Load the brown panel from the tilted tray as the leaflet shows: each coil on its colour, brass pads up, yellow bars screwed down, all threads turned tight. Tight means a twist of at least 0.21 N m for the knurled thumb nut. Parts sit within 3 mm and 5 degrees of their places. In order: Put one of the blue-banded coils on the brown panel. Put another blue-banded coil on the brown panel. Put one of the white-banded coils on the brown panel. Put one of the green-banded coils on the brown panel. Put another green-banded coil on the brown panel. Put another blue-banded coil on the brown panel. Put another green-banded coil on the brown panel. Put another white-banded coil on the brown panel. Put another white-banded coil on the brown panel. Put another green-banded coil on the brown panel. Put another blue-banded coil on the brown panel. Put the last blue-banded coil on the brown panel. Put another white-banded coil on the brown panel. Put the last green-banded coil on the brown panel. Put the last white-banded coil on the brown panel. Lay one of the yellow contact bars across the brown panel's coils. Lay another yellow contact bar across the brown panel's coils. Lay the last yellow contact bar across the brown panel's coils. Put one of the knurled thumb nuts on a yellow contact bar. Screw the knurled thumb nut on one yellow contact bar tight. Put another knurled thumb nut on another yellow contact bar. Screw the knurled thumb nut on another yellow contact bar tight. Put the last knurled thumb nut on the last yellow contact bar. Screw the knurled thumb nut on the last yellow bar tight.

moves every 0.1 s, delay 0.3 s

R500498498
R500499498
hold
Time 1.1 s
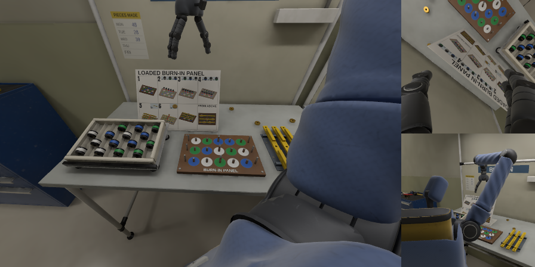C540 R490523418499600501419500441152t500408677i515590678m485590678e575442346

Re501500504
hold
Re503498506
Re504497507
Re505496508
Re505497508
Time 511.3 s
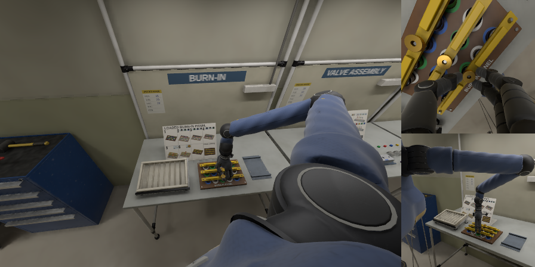C540 R536704383501600491563492422022t500478678i515526680m485518679e629566377

R500498499501500500500m500486495
Rt500520491i500477492
R501498498501503500500t500520492
R501498496501509499500
R502498496501521498500
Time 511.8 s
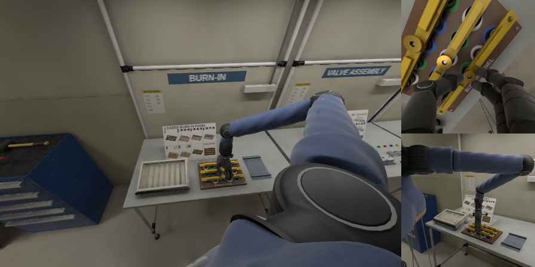C540 R536704382501600491562492422020t500479675i515526679m485517676e629566377

R502498497501532497500
R503498497501535497500t500521491i500484494
R503498497500533497500m500492497
R503498496500524498500
R502498496500513499500
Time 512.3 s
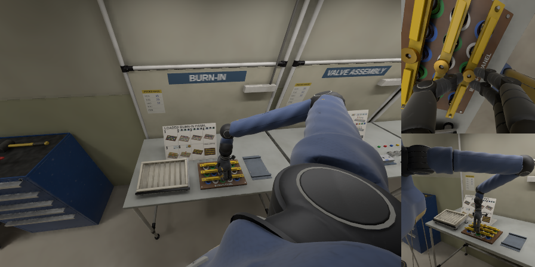C540 R536704382501600492531492405016t500479675i515521678m485513675e630566376

R502498496500506499500i500487495m500490496
hold
hold
R501499495499507499500
R501499495499511499500e501497500
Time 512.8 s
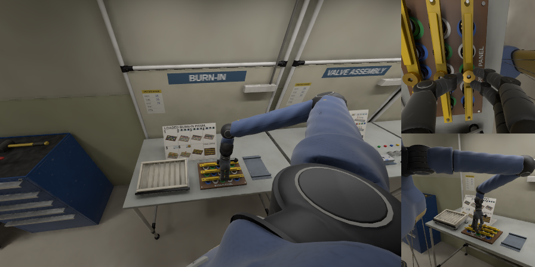C540 R536704382501600492504492400017t500478675i515520677m485515676e630566375

R502498495500510499500
R501498495500508499500
hold
hold
R501499497499501499500t500517493i500490496m500492497
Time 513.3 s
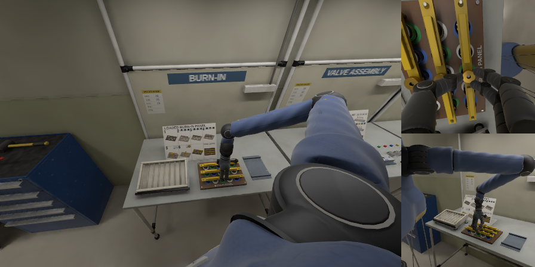C540 R536704382500600492494492400017t500478676i515520677m485515676e630566375

R501499499499498500500t500506498i500497499m500497499
R501498499500493500500t500499500i500501500m500501500
R501498498500486501500t500497500i500502500m500501500
R500499499499475502500t500497500i500503500m500503500
R500499499499465503500t500496500i500504500m500504500
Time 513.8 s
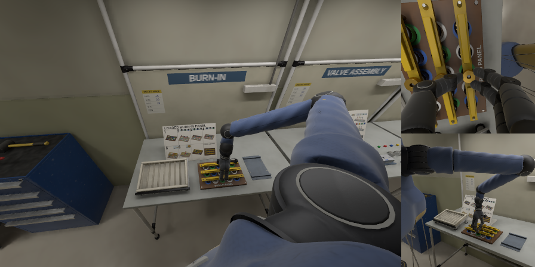C540 R536704383501600491497491400018t500478676i515521678m485517676e630566376

R500499499500461503500t500495500i500505500m500510501
R500499499500463503500t500503501i500496500m500505502e500497501
R500499498500477502500t500510501i500489501m500503502
R499498499i500493501m500502501
R499498500500500500500t500500499i500497498m500499499
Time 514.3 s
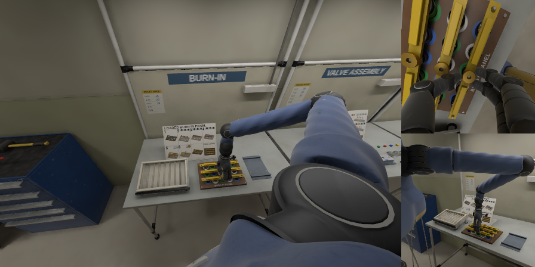C540 R536704383501600491552492415030t500472676i515526678m485523677e629566377

Rt500507496i500491495m500493498
Rt500515493i500484493m500486496
Rt500521490i500479492m500483494
Rm500487495
R500498500501501500500t500522491i500476492m500487496
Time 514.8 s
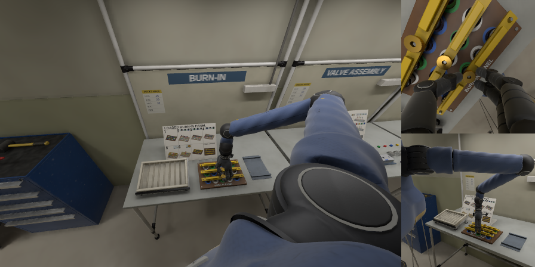C540 R536704383501600491562492422024t500478676i515526679m485521677e629565377

R500498501501503500500t500521491m500488496
R500497503501508499500i500476491
R501497503501520498500
R501497502501532498500
R502497501501535497500t500518492i500479492m500486495
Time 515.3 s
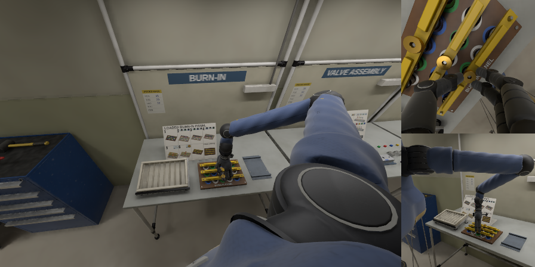C540 R536704383502600491559492420019t500480675i515526679m485518676e628566377

R502497501501533497500
R499497500501523498500i500483493m500482493
R498498499501513499500
R498498499
hold
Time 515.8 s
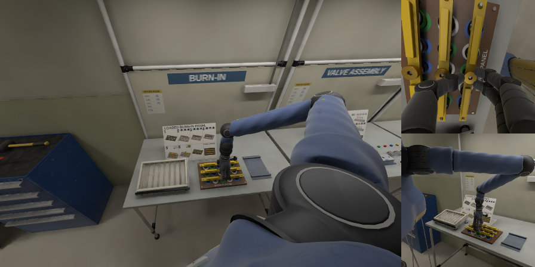C540 R536704384501600491510491401018t500482675i515521678m485522678e629566376

hold
R499498500500506499500
R499498500500510499500
R499497499500510499500
R499497499500507500500
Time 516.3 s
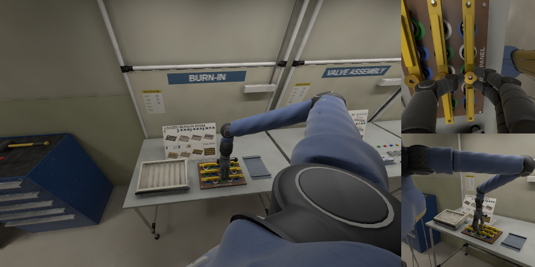C540 R536704384501600491503491400017t500482675i515521678m485521677e629566376

R498498499501505500500
Ri500484494m500481492
R498498499500502500500
hold
hold
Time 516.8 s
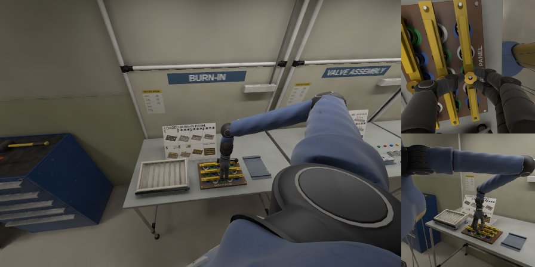C540 R536704384501600491492492401017t500481675i515521677m485521677e630566376

R498498498t500514494i500488496m500485494
R498498496t500505498i500496499m500495498
Rt500499500i500501500m500501500
R498496497t500499500i500503500m500503500
R499488497t500499500i500503500m500504501e501494499
